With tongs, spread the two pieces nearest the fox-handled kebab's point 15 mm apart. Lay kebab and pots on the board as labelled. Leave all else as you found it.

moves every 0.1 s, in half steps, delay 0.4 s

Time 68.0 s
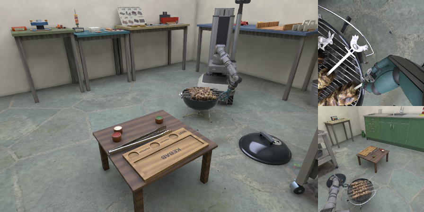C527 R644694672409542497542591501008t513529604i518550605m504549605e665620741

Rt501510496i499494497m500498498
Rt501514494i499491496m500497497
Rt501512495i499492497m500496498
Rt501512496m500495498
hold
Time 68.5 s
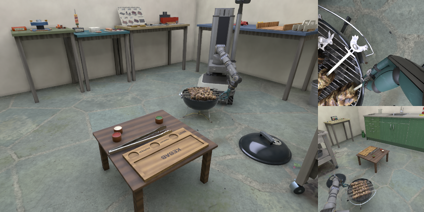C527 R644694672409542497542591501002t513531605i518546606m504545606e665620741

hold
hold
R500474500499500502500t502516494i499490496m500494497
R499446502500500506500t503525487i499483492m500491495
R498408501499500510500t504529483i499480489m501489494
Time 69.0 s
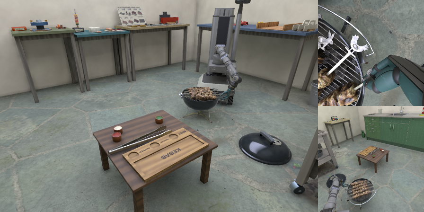C527 R644694672409542497542591501000t513533604i517544605m504545605e665620741

R493382504500500515500t504529484i499479489m501488494e467410499
R484366504500500516500t504527485i499478488m501488493e470404504
R474360505499502518500m498487493e470410511
R464360505499500518500t504528484i498480489
R457362505499502518500
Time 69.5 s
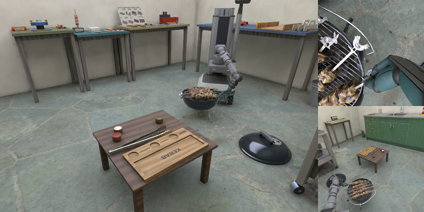C527 R644688672408540497540592501000t513535603i517544605m503545605e663614741

R460360504500500515500
R470358504501500511500m503491494
R481356503500500506500
R489360501
R496378501
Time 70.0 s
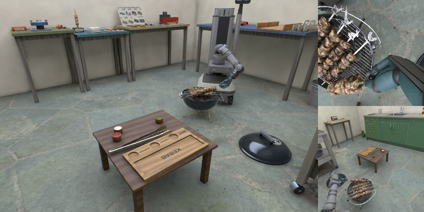C527 R638662673404529497529596501000t513534604i518543605m501543605e658596742

R498402499
R500436500
hold
hold
hold
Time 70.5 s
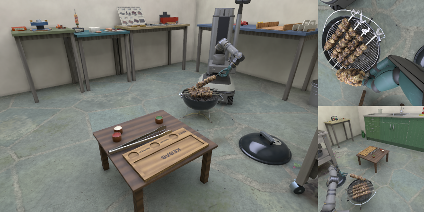C527 R634636673403526497526597501000t516533604i518544605m507544604e657583747

hold
R499498502501500504500
hold
Rt499530483m497490495
R500498500501500504500e516494500
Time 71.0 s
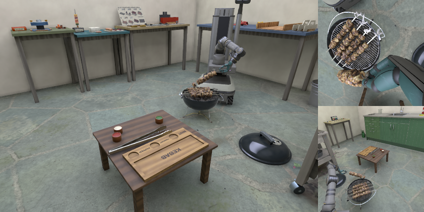C527 R634628673403526497526597501000t516533604i518544605m507544604e658581747

Re527488501
Re537484502
R498496501499500504500e536482504
R493494517499496504500m501492496e521460520
R490490539498488506500e503430542
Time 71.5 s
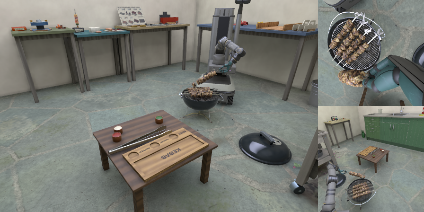C527 R634628673403525497525597501000t515533604i518544605m504543604e658581747

R478486573498476508500e487392577
R469482606499464510500e484370612
R461482628499454512500
R455484637499448512500
R454490624499446510500
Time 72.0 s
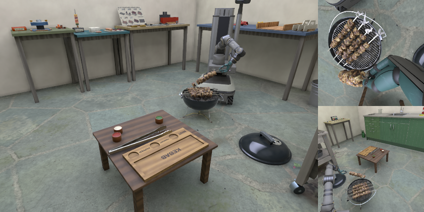C527 R634628675403524495524597501000t515534604i518544605m504543605e663575750

R455494604500444508500
R458498570500442508500
R457500536500442506500
R447506504500442506500
R434514482499442504500
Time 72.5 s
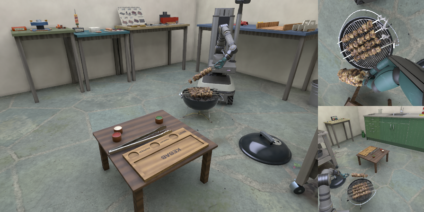C527 R627624695408518466517598505000t515534604i518544605m504543605e661551774

R409524476499442502500t499530483
R385532479499444502500
R364538497499446502500
R353538514499450502500
R349526536499454502500e428526485
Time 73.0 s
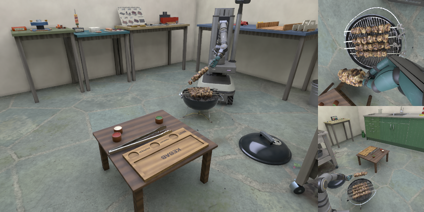C527 R618625701427515434511599511000t515534604i518544605m504543605e663545789

R352510551499454502500
R360480568499456502500
R372456582502458501500
R390434593504462499500
R406416595506466500500
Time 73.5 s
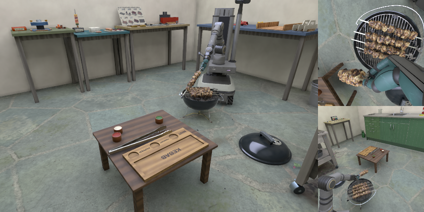C527 R595633700454517413508599515000t515534604i518544605m504543605e651549785

R423406593506472500500
R434402584508476500500
R448410571506482500500t498530483
R461428554504488499500
R476452535502492501500
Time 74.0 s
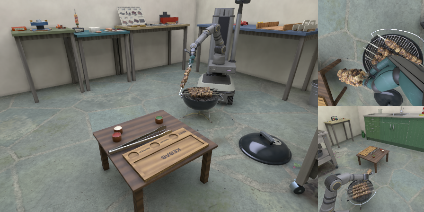C527 R572626714480519404503598519000t515534604i518544605m504543605e643551787

R487472517
hold
hold
hold
hold
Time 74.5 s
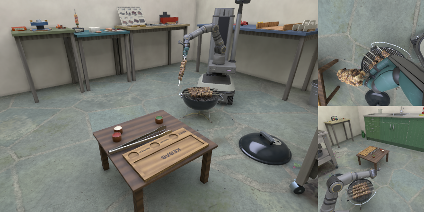C527 R562610728491525404502597525000t514534604i518544605m504544605e640551790

hold
R500498500496500499500 B500496503
B499489508
B499481513
B499474518
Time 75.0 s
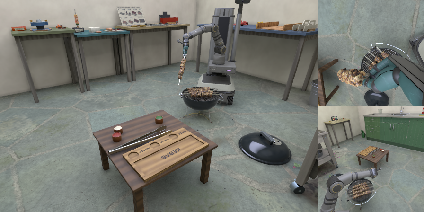C527 R562609728492525404501597525000t514534604i518544605m504544605e640551790

R500498500496500501500 B499467523
B498460528
B498453533
R498498499 B498447537
Rt497530483m500492496 B499442541
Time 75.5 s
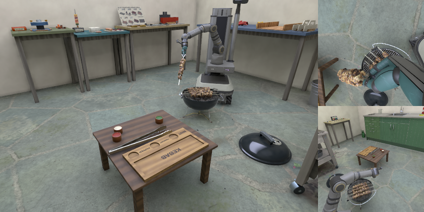C527 R558609727496525403501597525000t514534604i518544605m504544605e634552791

B499438544
B499434547
B498430549
B498426551
B499424553
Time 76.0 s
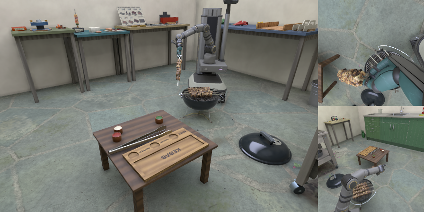C527 R547609720507524403498597524000t514534604i518544605m504544605e615552793

B499423554
B499423555
B499422555
B499423554
B499424553
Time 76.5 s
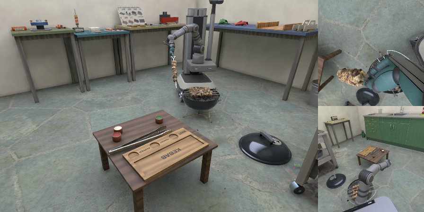C527 R531609708524524406494597523000t513534604i518544605m504544605e586552791

B499427552
B499429550
B498433547
B498437544
R502498501 B499442541
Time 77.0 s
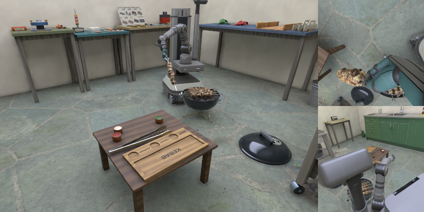C527 R517609692541524412490597522000t513534604i518544605m504544605e555552784

B499447537
B498453533
B498460528
B499467524
B499474519
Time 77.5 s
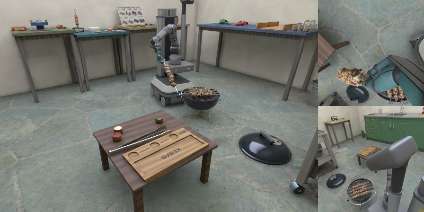C527 R508609676555524420486597520000t513534604i518544605m504544605e530552773

B499480514
B499488508
B500495504
B501497501
B501494500
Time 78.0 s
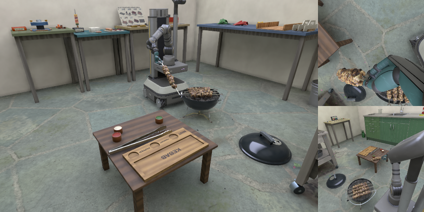C527 R504609666563524426484597519000t513534604i518544605m504544605e516552765

B502489500
B503484501
B505479502
B505475502
B506471502
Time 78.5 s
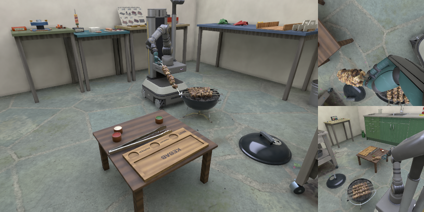C527 R503609664564524427484597518000t513534604i518544605m504544605e513552763

B507467502
B508462502
B509458503
B510454503
B511451503
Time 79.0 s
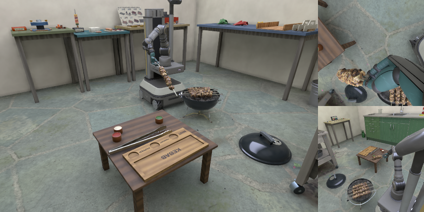C527 R495609656564524427484597518000t513534604i518544605m504544605e505552755

B511447503
B512444504
B513441504
B514438504
B514435504
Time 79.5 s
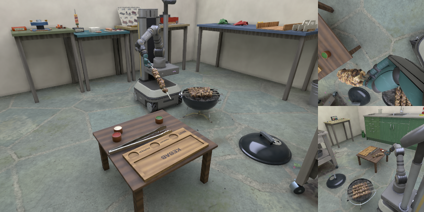C527 R481609641565524428484597518000t513534604i518544605m504544605e490552740

B514432505
B515430505
B516428505
B516426505
B516424505
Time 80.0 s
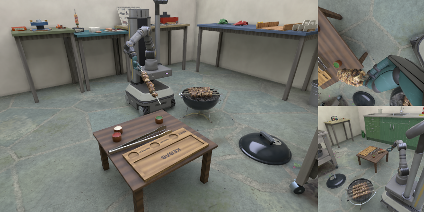C527 R460609619566524429483597518000t513534604i518544605m504544605e468552718

B516423505
Rt500530483 B517422505
B517421505
B517421505
B517421506
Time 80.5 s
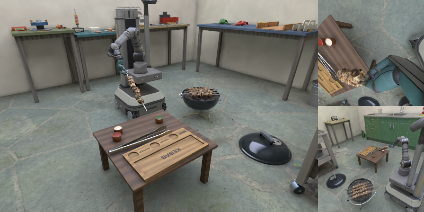C527 R436609593567524430483597517000t513534604i518544605m504544605e442552692

B518421506
B518421505
B517421505
B516422505
B516423505
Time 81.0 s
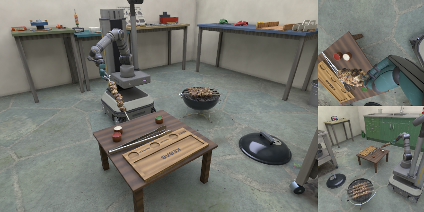C527 R410609563568524431483597517000t513534604i518544605m504544605e414552663

B516425505
B516427505
B516429505
B515431505
B515433505
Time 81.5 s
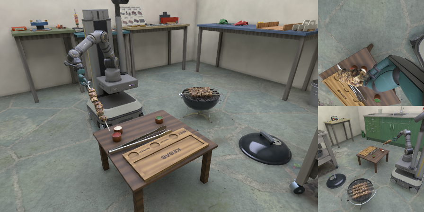C527 R385609533570524433482597517000t513534604i518544605m504544605e387552633

B514435504
B513438504
B512441504
B512445504
B511448503
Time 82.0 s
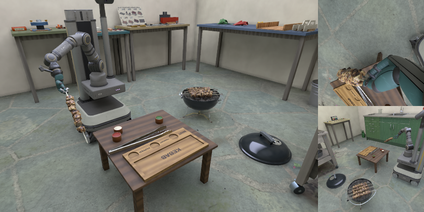C527 R363609506571524434482597516000t513534604i518544605m504544605e364552606

B510451503
B510455503
B509459503
B508464503
B507468502
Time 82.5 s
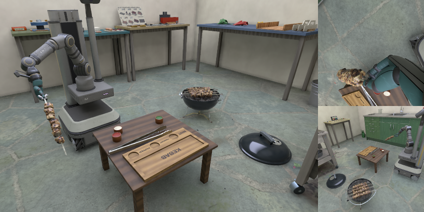C527 R345609483572524435482597516000t513534604i518544605m504544605e344552583

B506472502
B505476501
B504480501
B503485501
B502490501
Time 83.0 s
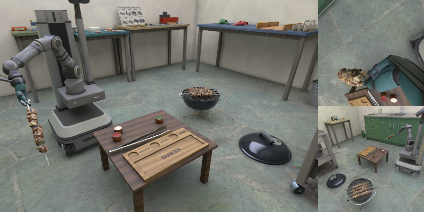C527 R333609468572524435482597516000t513534604i518544605m504544605e332552567

B501495501
hold
hold
hold
B500499502
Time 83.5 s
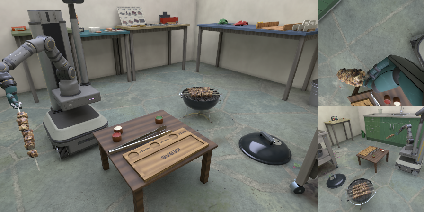C527 R327609461573524436482597516000t513534604i518544605m504544605e325552560

R500498500 B502495506
B504489513
B507482521
B509476529
B512471536
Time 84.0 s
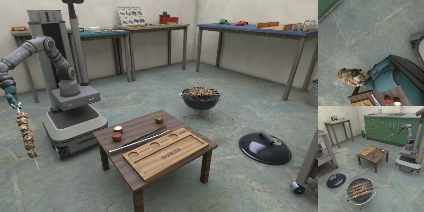C527 R328609460573524436482597516000t513534604i518544605m504544605e325552560

B514466542
B517461549
B519455555
B522451561
B524447567
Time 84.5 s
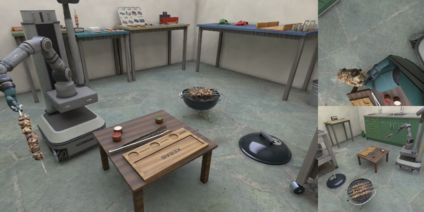C527 R334609453578524442480597514000t513534604i518544605m504544605e324552551

B526443572
B527439576
B528436580
B530434583
B532432586
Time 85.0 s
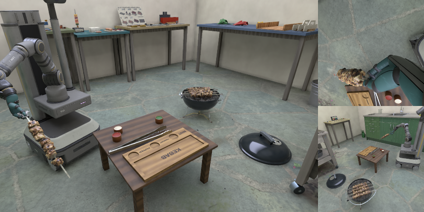C527 R353609436588524458478597510000t513534604i518544605m504544605e324552530

B533431588
B533430590
B533429591
B533428591
B533428590
